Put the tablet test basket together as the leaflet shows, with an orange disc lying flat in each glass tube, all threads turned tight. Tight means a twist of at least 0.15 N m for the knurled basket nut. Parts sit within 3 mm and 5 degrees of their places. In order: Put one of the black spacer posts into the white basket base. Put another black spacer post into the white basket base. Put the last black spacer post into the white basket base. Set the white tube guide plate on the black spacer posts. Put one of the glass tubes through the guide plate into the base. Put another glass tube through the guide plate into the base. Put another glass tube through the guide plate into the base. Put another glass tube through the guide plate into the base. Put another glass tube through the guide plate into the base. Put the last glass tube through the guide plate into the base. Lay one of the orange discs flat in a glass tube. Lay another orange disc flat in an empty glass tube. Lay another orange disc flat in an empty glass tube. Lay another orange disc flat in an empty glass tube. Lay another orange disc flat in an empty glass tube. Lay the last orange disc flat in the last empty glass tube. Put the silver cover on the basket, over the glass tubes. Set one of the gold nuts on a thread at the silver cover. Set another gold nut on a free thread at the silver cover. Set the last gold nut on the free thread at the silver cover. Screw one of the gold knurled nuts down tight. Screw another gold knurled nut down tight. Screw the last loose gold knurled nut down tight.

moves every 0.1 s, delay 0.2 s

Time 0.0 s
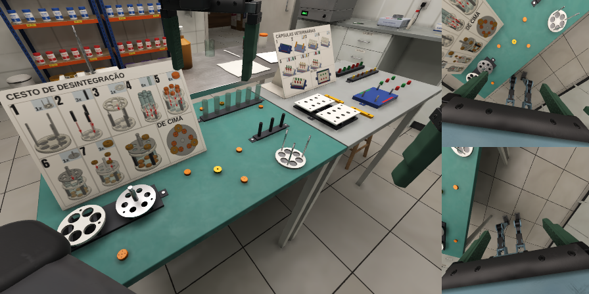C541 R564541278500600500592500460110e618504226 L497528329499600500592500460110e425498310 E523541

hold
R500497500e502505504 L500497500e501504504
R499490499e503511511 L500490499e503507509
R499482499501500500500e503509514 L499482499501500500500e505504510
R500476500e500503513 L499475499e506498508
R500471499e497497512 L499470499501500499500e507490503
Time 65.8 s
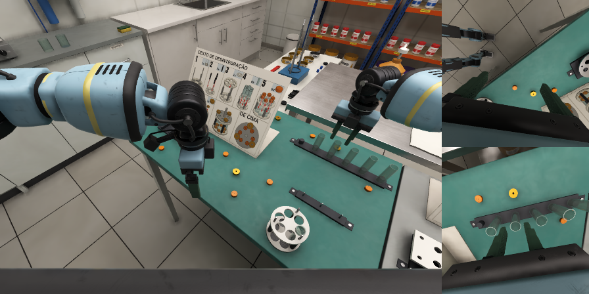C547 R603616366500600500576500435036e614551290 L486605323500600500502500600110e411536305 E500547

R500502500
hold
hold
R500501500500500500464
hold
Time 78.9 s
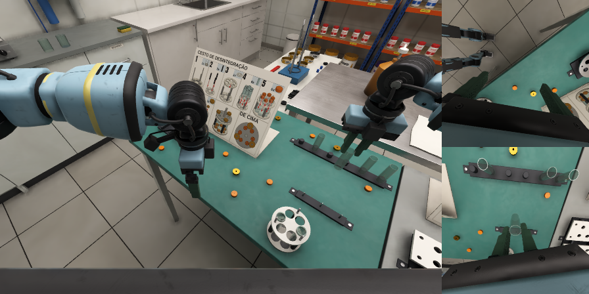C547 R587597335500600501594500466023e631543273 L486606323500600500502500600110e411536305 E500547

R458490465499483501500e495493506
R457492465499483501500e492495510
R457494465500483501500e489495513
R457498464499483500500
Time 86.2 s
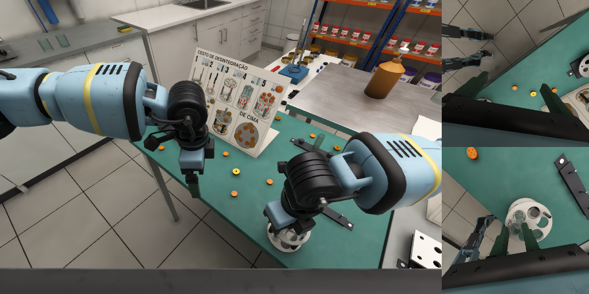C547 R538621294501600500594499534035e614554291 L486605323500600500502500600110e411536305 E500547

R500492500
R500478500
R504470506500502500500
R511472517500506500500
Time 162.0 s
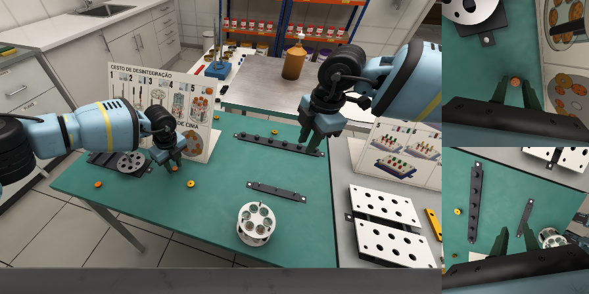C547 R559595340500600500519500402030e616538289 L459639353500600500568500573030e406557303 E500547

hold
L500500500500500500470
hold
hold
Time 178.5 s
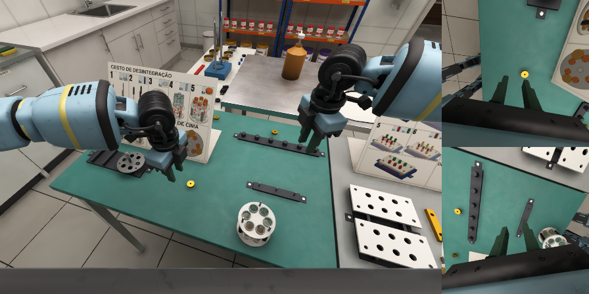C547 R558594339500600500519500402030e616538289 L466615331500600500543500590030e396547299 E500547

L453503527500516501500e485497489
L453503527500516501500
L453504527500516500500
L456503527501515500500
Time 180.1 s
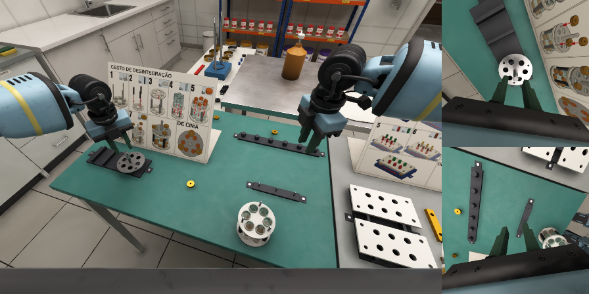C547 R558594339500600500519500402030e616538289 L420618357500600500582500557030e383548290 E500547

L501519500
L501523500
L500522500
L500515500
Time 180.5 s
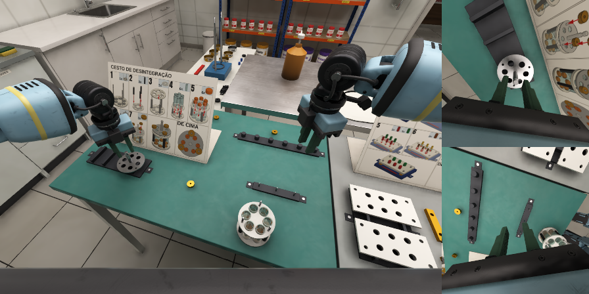C547 R558594339500600500519500402030e616538289 L420624357500600500582500557030e384550291 E500547

L500508500
hold
hold
hold
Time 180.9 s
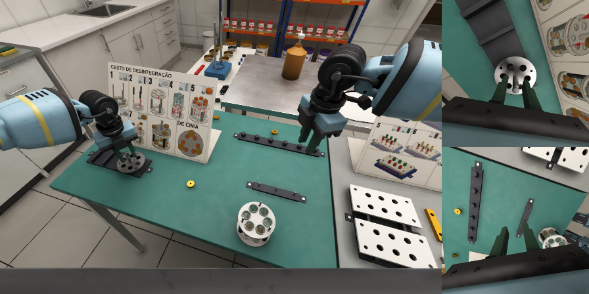C547 R558594339500600500519500402030e616538289 L420629357500600500582500557030e385553291 E500547

L500500500500500500470
hold
hold
hold
hold
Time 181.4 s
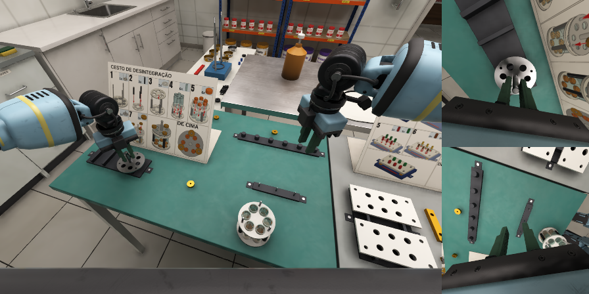C547 R558594339500600500519500402030e616538289 L420629357500600500582500557012e385553291 E500547

hold
L502494499
L506484497
L517477491
L533479481e500486501
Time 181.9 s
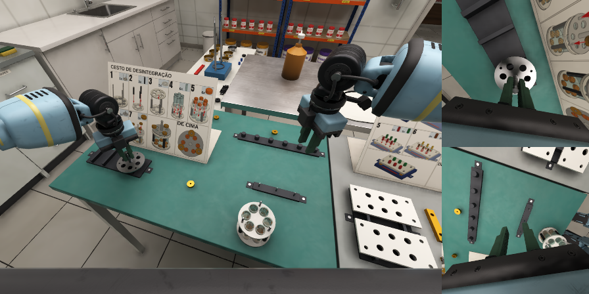C547 R558594339500600500519500402030e616538289 L421628357500600500582500557011e385553291 E500547

L544483475
L547484474
L547485474
L547485475
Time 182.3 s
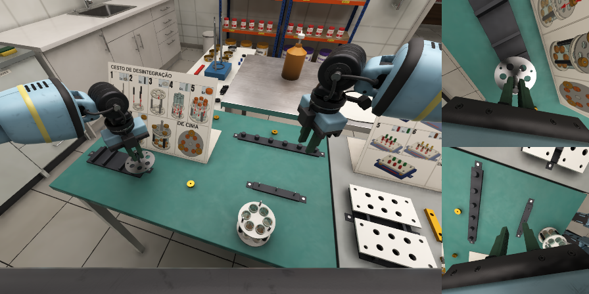C547 R558594340500600500519500402030e616538289 L436619349500600500582500557011e385548291 E500547

L547486475
L547486474
L548487474e523492514
L548488474e527491515
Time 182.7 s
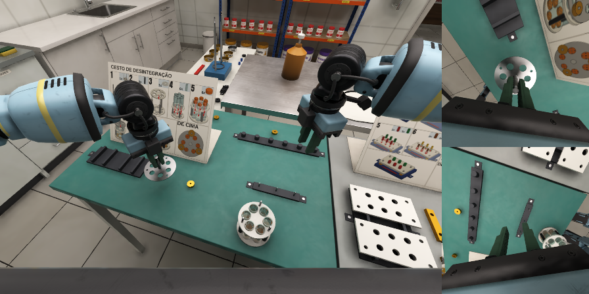C547 R558594340500600500519500402030e616538289 L457613337500600500582500557011e390546295 E500547

L548489474
L547491474
L547492474
L548492473
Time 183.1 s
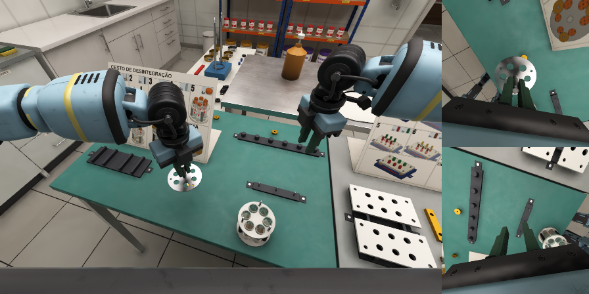C547 R558595340500600500519500402030e616538289 L478608326500600500582500557011e402543302 E500547

L548494473
L549496473
L549497474e546496507
L548497474500501500500
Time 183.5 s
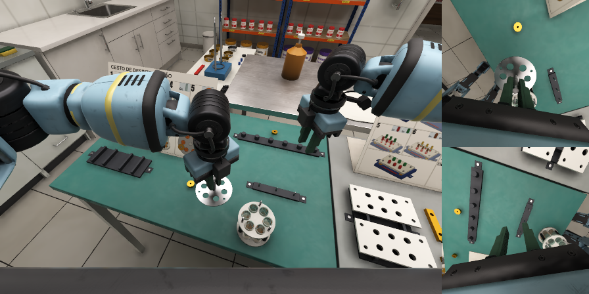C547 R558595340501600500519500402030e616538289 L499605314500600500582500557011e419542308 E500547

L544497476
L538499479
L525503486
L511506494
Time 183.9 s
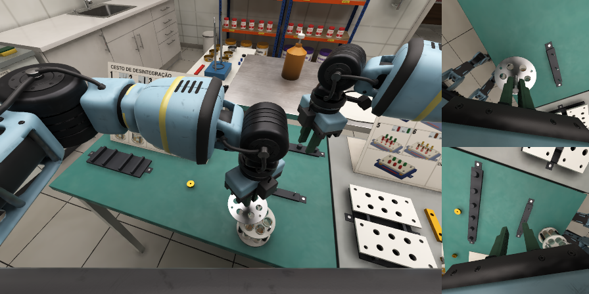C547 R558594340500600500519500402030e616538289 L519604302499600500583500556011e440541309 E500547

L502506499
L499505501
L499503501
L500501500
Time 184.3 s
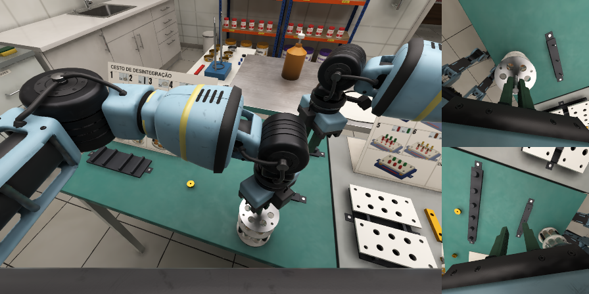C547 R558594339500600500519500402030e616538289 L524606300500600500583500556011e447542309 E500547

hold
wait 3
L501502499500501500500
L501505499500502500500
L501507499
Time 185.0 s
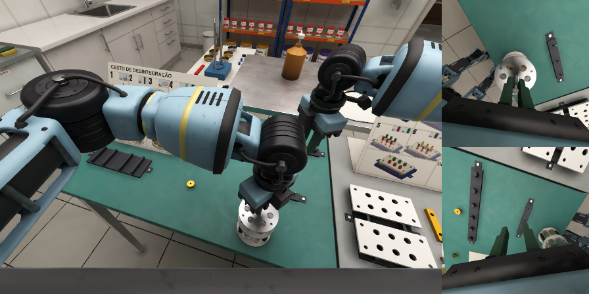C547 R558594340500600500519500402030e616538289 L524607300500600500583500556011e447543309 E500547

L500506500
L500506500
L500506501
L500504500
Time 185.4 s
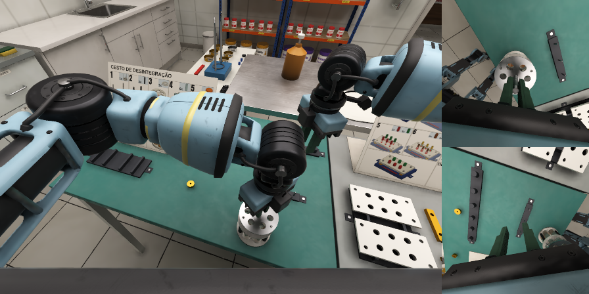C547 R558594339500600500519500402030e616538289 L524610299500600500584500555011e447544309 E500547

hold
hold
hold
L500504500
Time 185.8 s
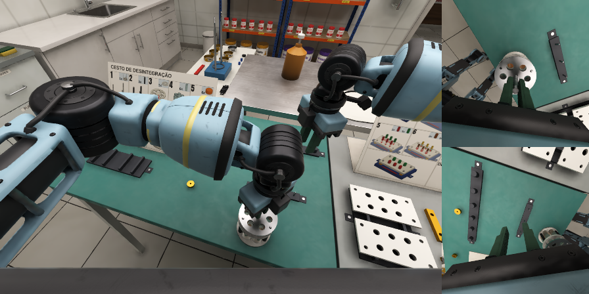C547 R558594340500600500519500402030e616538289 L524612300500600500584500555011e447545309 E500547

L500508500
L500508500
L500505500
hold
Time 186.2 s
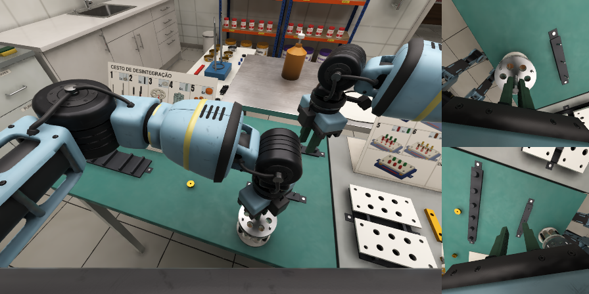C547 R558594339500600500519500402030e616538289 L524614300500600500584500555011e448546309 E500547

hold
hold
L500501500500500500523
hold
hold
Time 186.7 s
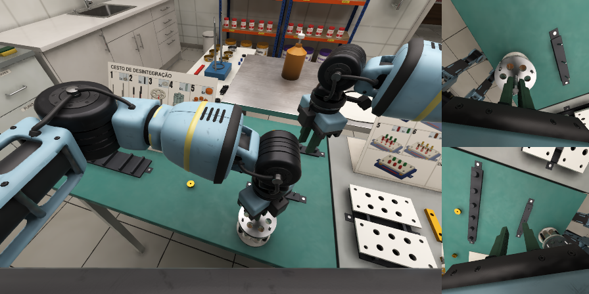C547 R558594340500600500519500402030e616538289 L524615300500600500584500555011e448547309 E500547

hold
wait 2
L500496500
L500490500
L500482500
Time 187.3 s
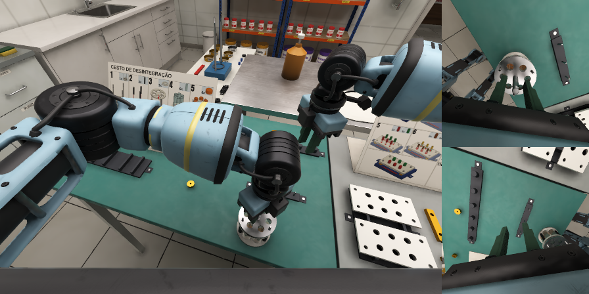C547 R558594340500600500519500402030e616538289 L524615300500600500584500555034e448547309 E500547

L500476500
L497478503500501500500
L491486509500503500500
L484499517500506500500
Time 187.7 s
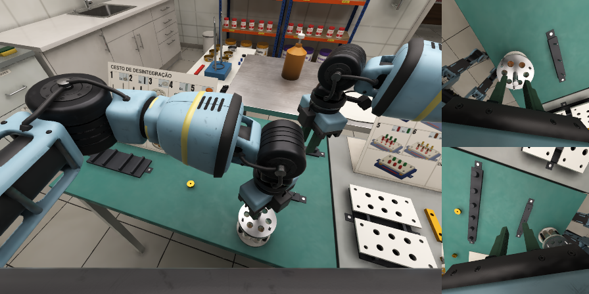C547 R558594340500600500519500402030e616538289 L524608300500600500584500555034e447543309 E500547

L476512525500508500500
L471520530500510500500
L468522530500511500500
L467522529500511500500
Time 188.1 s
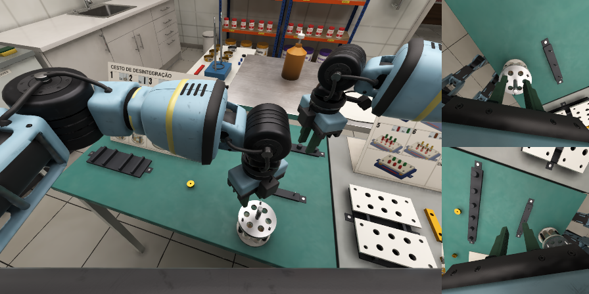C547 R558594340500600500519500402030e616538289 L517607307500600500588500548034e440543309 E500547

L466523528500511500500
L465523527500511500500
L464523524500510500500
L463522523500510501500
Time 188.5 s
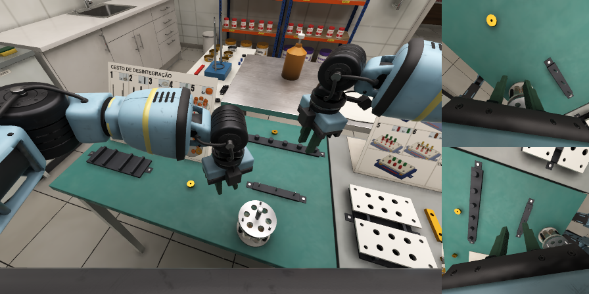C547 R558594340500600500519500402030e616538289 L503617320500600500595500532034e427548309 E500547

L463522522501511500500
L465520520501510500500
L469517516500508500500
L478513511500506500500e489501496
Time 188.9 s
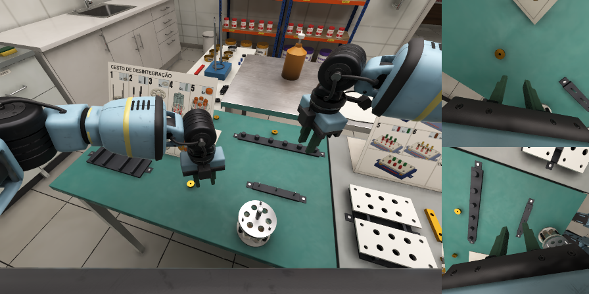C547 R558594340500600500519500402030e616538289 L487627330500600500599500516034e415553306 E500547

L487508507500504500500e494499498
L493503504
L496503502500501501500
L498501501
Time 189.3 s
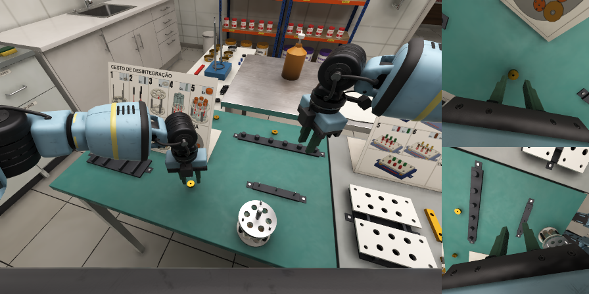C547 R558594340500600500519500402030e616538289 L477633336500600500600500506034e409554304 E500547

hold
hold
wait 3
L500500501500505500500
L500500501500510500500
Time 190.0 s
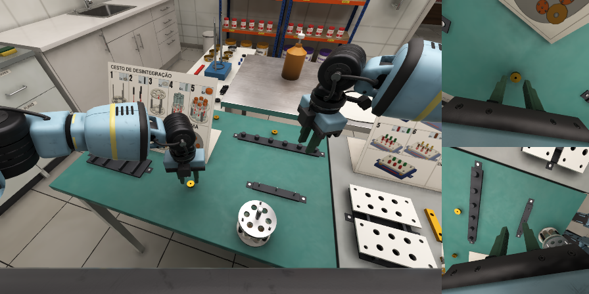C547 R558594340500600500519500402030e616538289 L475633336500600500600500505034e409554304 E500547

L500502500500513500500
L500504500500513500500
L500510500500508500500
L500514500500503500500
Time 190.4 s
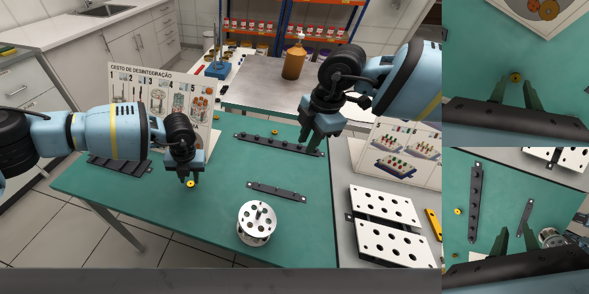C547 R558594340500600500519500402030e616538289 L475634336500600500600500493034e409554304 E500547

L500512500
L500507500
L500503500
L500501500
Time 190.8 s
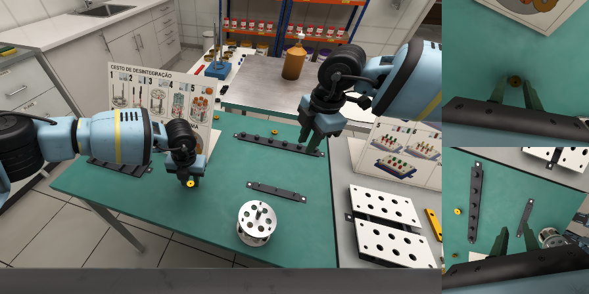C547 R558594339500600500519500402030e616538289 L475638336500600500599500485034e410557304 E500547

hold
hold
L500500500500500500466
hold
hold
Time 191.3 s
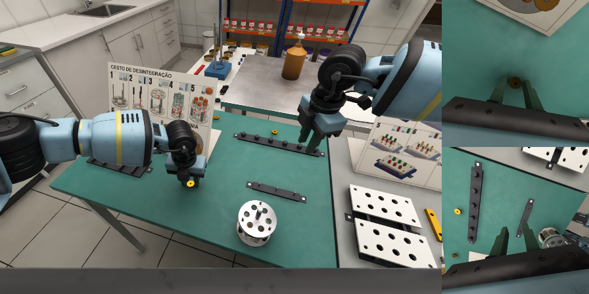C547 R558594340500600500519500402030e616538289 L475639336500600500599500485034e410557304 E500547

hold
L501494499
L503485498
L512478494
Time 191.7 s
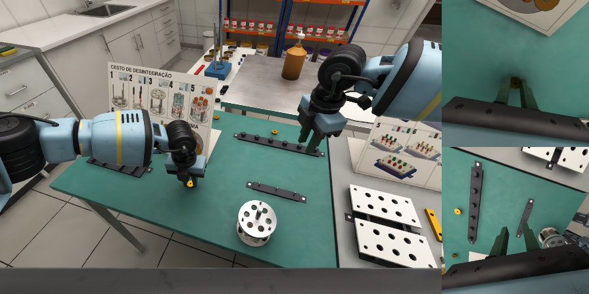C547 R558594340500600500519500402030e616538289 L475639336500600500599500485021e410557304 E500547

L526476486
L536477482
L539478480500500500500
L539478480
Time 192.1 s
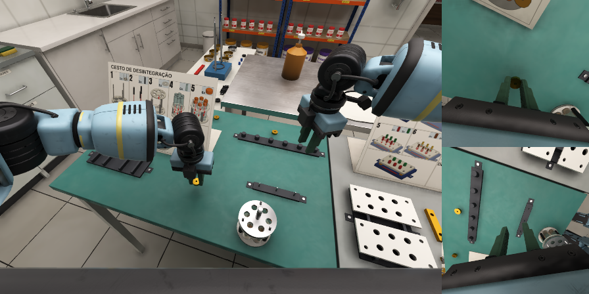C547 R558594340501600500519500402030e616538289 L483629332500600500599500485021e412553305 E500547

L538477480
L538478480500499500500
L539478480
L538479480
